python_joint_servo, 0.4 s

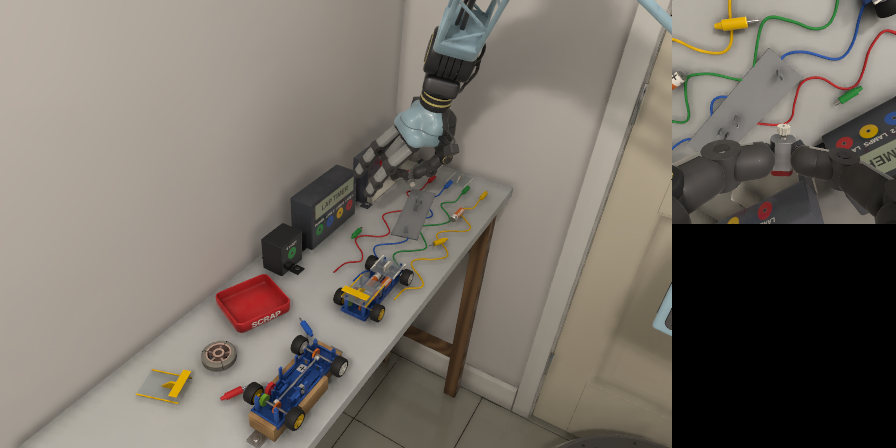R joints -43 50 -54 117 75 38 -122, 694 13 137, 22 0 -98, 46 88 10, 11, tips 0 -19 158, 30 101 173, 0 15 160, -30 101 173. Torso joints 548. Camera 140 865 730, 54 -61 -58, -74 -67 1
arm.servo_j([-0.751, 0.867, -0.944, 2.050, 1.303, 0.670, -2.121])
arm.gripper.move(0.011)
arm.move_thumb(0.000, -0.019, 0.158)
arm.move_index(0.030, 0.101, 0.173)
arm.move_middle(0.000, 0.015, 0.160)
arm.move_ring(-0.030, 0.101, 0.173)
torso.move(0.548)

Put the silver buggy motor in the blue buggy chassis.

arm.servo_j([-0.959, 0.867, -1.005, 2.106, 1.330, 0.703, -1.452])
arm.gripper.move(0.000)
arm.move_thumb(0.000, -0.017, 0.157)
arm.move_index(0.030, 0.106, 0.170)
arm.move_middle(0.000, 0.011, 0.158)
arm.move_ring(-0.030, 0.106, 0.170)
